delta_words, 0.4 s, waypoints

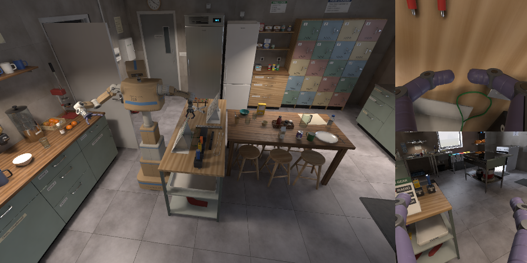R -984 884 1474, 84 7 -54, -54 13 -83, 126, tips 0 -74 146, 0 74 147. L -118 1247 2054, -2 99 -13, 99 4 14, 15, tips 0 16 130, 0 -16 130. Base. Camera 1324, -1 58 82, 100 2 0

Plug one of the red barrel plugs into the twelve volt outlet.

R left 1 away 1 L left 39 down 22 away 70 cw 5 tipright 2 open 1i500500500 B500500500
